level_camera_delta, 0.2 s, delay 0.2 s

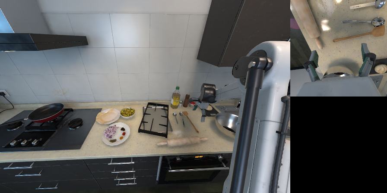R 442 552 614, 0 100 0, -4 0 100, 121. Base. Camera 726, 0 51 86, 100 0 0

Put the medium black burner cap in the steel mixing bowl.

R376500512500500501500 B500500500
